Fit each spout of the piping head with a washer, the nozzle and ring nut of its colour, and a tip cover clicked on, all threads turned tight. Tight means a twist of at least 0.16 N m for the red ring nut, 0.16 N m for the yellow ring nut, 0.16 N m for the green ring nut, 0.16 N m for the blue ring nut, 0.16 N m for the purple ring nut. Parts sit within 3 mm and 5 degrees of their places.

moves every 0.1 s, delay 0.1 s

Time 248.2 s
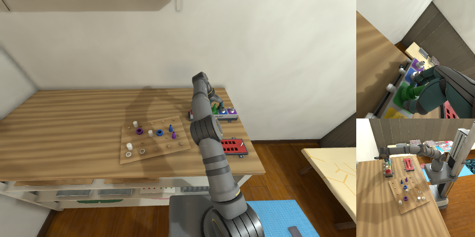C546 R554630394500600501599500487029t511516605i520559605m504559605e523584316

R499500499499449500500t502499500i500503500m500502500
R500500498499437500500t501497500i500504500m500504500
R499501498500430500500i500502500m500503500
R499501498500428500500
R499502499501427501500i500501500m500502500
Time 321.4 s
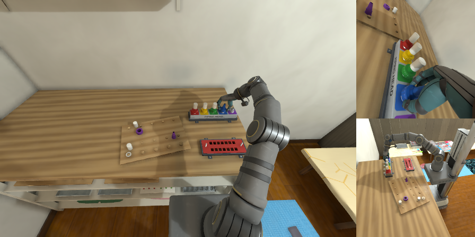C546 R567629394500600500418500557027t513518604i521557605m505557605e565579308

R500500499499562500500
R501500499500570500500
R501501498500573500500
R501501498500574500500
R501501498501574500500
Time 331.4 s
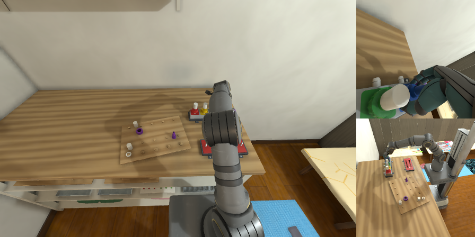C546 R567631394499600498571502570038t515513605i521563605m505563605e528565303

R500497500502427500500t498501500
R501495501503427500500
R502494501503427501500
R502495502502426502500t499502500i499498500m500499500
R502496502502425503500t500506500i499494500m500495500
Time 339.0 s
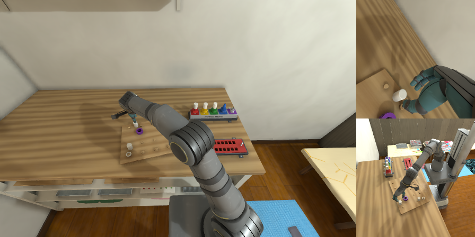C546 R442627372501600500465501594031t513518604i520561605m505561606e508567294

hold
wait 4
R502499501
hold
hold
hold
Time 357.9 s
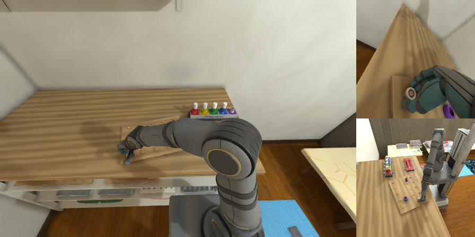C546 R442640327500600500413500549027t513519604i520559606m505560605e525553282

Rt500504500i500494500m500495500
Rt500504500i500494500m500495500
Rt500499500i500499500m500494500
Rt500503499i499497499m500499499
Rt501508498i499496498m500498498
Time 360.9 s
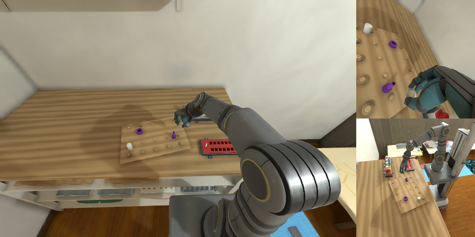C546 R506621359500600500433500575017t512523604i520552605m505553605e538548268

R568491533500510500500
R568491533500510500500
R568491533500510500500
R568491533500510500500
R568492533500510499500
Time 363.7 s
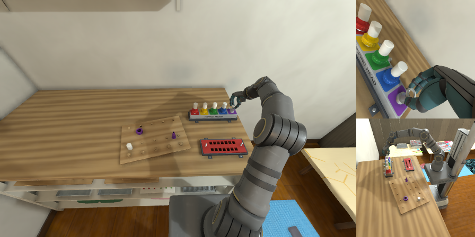C546 R581624395500600500471500596017t512523604i520552605m505553605e562566299

R500501500
R501503500
R501506499501500501500
R501507499
R500507500
R500507500
R500508500
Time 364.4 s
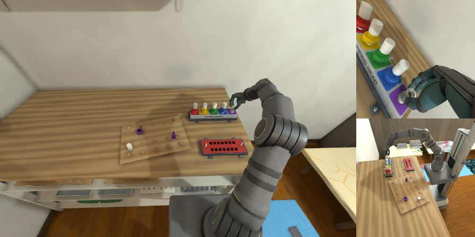C546 R581625394499600500471499596017t512523604i520552605m505553605e562566299

R500508500
R500507500
R500507500
R500507500
R500507500
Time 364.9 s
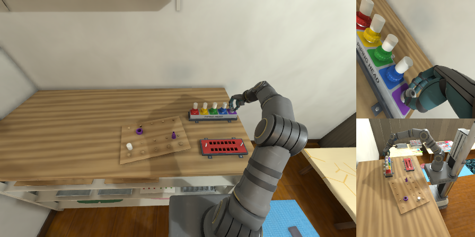C546 R581628394499600500471499596017t512523604i520552605m505553605e563567299

R500507500
R500506500
hold
R500500500
hold
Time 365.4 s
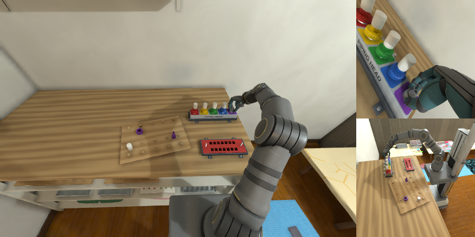C546 R581630394499600501471499596016t512524604i520552605m505553605e563567299

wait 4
Rt501510498m501496499
Rt500504499i499497499m500498499
Rt500499500i500501500m499500500
Rm499501500
Rt500499500i500502500m500502500
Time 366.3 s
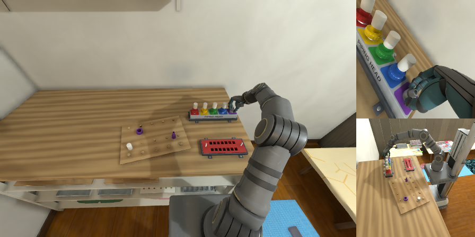C546 R581630394499600500471499596019t512522604i520553605m504554605e563567299

Rt500498500i500502500m500503500
Rt500496500i500504500m500504500
Rt501495500i500506500m500505500
Rt501497500m501504500
Rt501499500
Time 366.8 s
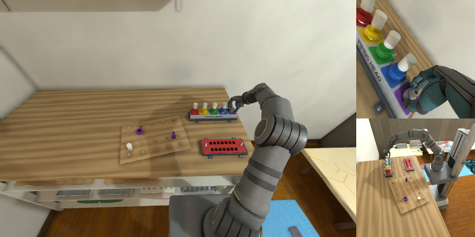C546 R581631394499600500471499596028t512518604i521558605m504559605e563567299

R501499500
R501494500
R501486500t500501500
R500474500
R499463500
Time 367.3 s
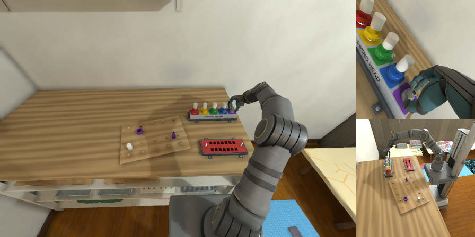C546 R581628394499600501471499596030t513518604i521560605m505560605e563567299

R489456495
R474456488
R458467480500498500500
R445483474
R439498470499497500500
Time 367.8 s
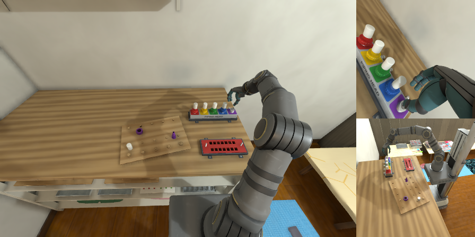C546 R573614391499600501470499596029t513519604i521560605m505560605e558562295

R435506469499497500500
R434511468499496500500
R434512468
R435513467500496500500
R434513468
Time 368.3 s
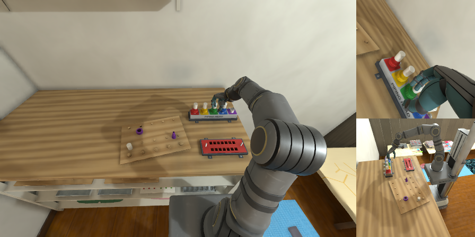C546 R549616379499600500467499594029t513519604i521560605m505560605e548552282

R435514468500497500500
R435514468499497500500
R435514468499496500500
R435513468
R435513469500496500500
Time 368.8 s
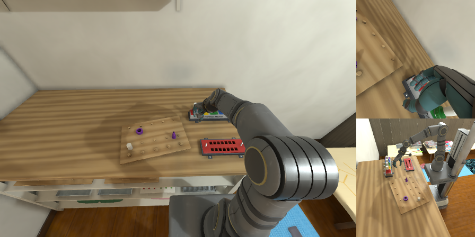C546 R524622367500600500462500593029t513519604i521560605m505560605e540549271

R437512469500497500500
R442511472500497500500
R449510475500497500500
R460508481
R471506486
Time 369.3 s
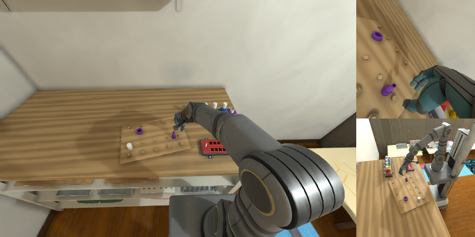C546 R501626356500600500459500591029t513519604i521560605m505560605e536548265

R482503491
hold
hold
R499500500
hold
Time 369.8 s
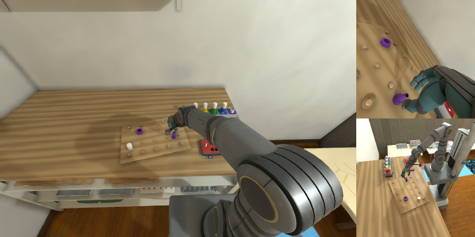C546 R495627353500600500458500591029t513519604i521560605m505560605e535548264

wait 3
R501500501
R502500501
hold
hold
R501500501
hold
hold
R501508501
R501516501
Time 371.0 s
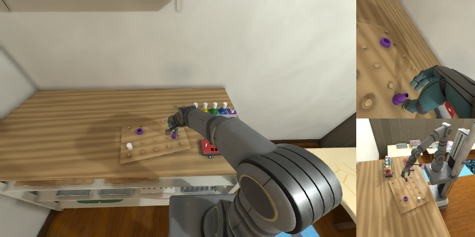C546 R495627354500600500458500591029t513519604i521560605m505560605e535548265

R501525501
R500529501
R500527500
R500521500
hold
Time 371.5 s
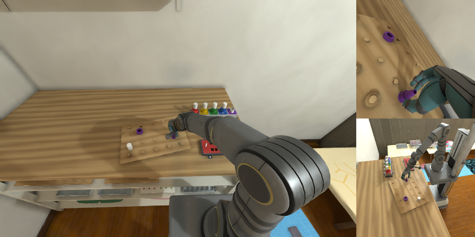C546 R495636354500600500458500591029t513519604i521560605m505560605e536549269

R501506500
hold
Rt500502500i499497500m500498500
Rt500504500i499495500m500495500
Ri500495500
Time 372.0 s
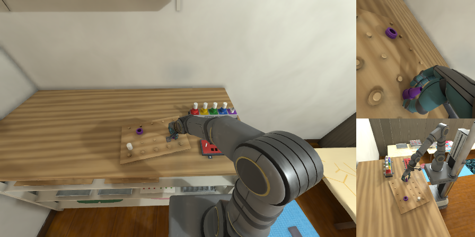C546 R495639354500600500458500591029t513519604i520560605m505560605e536549271

Rt500504500i500495500m500495500
Rt500503500i500495500m500495500
Rt500503500i500495500m500495500
Rt500503500i500494500m500495500
Rt500499500i500499500m500495500
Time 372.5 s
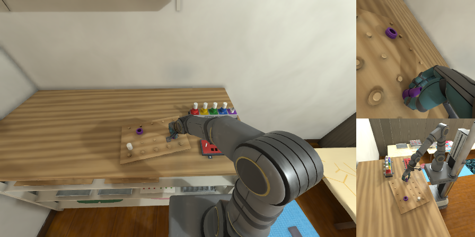C546 R495639354500600500458500591017t513523604i520553606m505553605e536549271

Rt500504499i499498499m500499499
Rt501510497i499496498m500498498
Rt501516496i499494498m500496498
Rt501514496m500495498
Ri499493498m499494498
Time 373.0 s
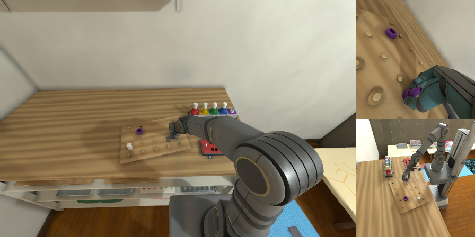C546 R495639354500600500458500591014t513525604i520551605m506551605e536549271

Rm499493497
hold
hold
R501492501
R501483501
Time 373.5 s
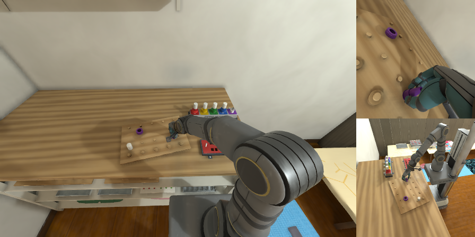C546 R495639354500600500458500591013t513525604i520551605m505551605e536549271

R506471503
R513464506
R529463514500501500500
R544467521500502500500
R557474528
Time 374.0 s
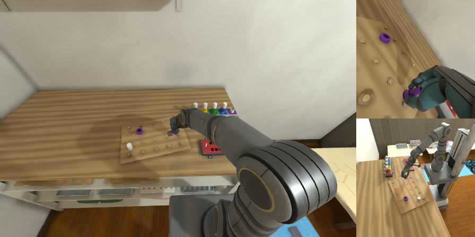C546 R498629355500600500458500591013t513525604i520551605m505551605e536548266

R564480531500503500500
R567484532
R569486532500503500500
R569487532501503500500
R569487532501503500500
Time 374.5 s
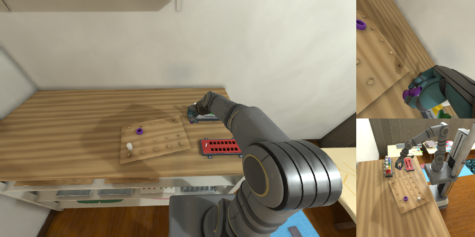C546 R521621366500600500461500592013t513525604i520551605m505551605e539548269

R569487533501503500500
R569488533501503500500
R569488533501503500500
R569488532501503500500
R569487532501504500500
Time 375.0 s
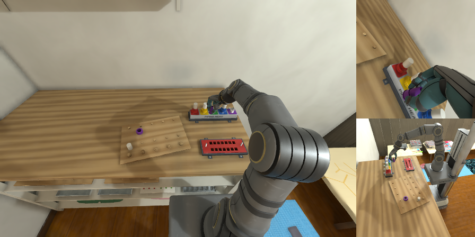C546 R547616378499600501465499594013t513525604i520551605m505551605e546551280

R568488532
R567493532501503500500
R563500530501503500500
R551513524501503500500
R535524516
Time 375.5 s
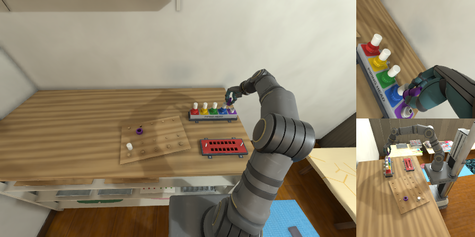C546 R573612390499600502469498595013t513525604i520551605m505551605e556560293

R519527509500502500500
R508524504
R503516501
hold
R500503500
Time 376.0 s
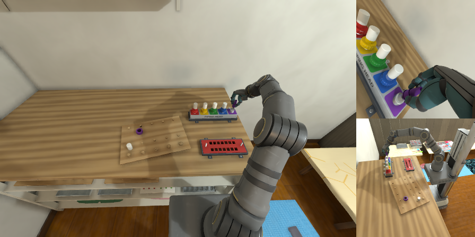C546 R581621394499600502471498596013t513525604i520551605m505551605e561566298

hold
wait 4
R499499500
hold
hold
R500500500t500512496i498492497
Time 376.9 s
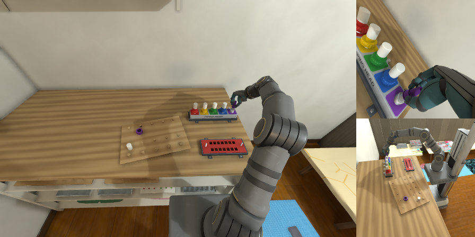C546 R581622394499600502471498596013t513525604i520551605m505551605e561565298

hold
hold
R500501500
R500502500501500501500
R500504500
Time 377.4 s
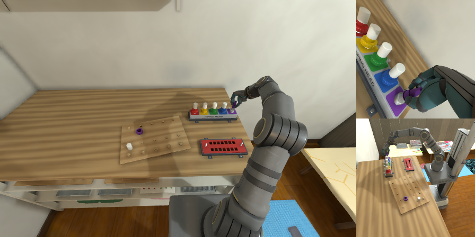C546 R581622394499600502471498596013t512525604i520550605m505551605e561565298

R500505500
R500507500
R500507500
R500507500
R500507500
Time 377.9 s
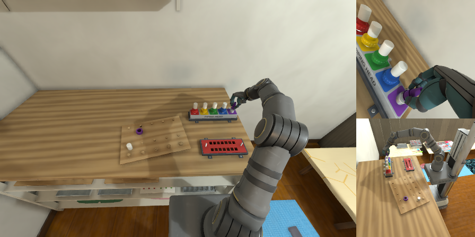C546 R581624394498600503471497596013t512525604i520550605m505551605e562566298

R500508500e504502499
R500508500e504502499
R501506500e504501499
hold
R500502500
